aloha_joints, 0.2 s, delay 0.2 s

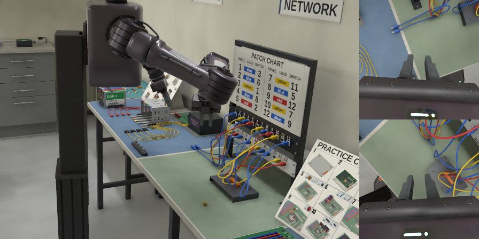R joints 65 28 -81 108 -70 -25 92, 412 35 264, 14 35 -93, 93 -38 0, 23. L joints 50 107 -89 143 -29 -27 95, 315 309 266, 42 -9 -90, -21 -98 0, 23. Torso joints 927. Base. Camera -56 -1510 805, 21 92 -31, 98 -21 4
[0.872, 1.867, -1.561, 2.499, -0.499, -0.478, 1.665, 0.21, 1.129, 0.481, -1.417, 1.886, -1.223, -0.439, 1.604, 0.21, 0.927, 0.000, 0.000, 0.000]

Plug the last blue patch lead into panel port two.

[0.871, 1.870, -1.563, 2.502, -0.495, -0.480, 1.662, 0.21, 1.129, 0.483, -1.417, 1.891, -1.223, -0.441, 1.606, 0.21, 0.927, -0.009, 0.092, 0.236]
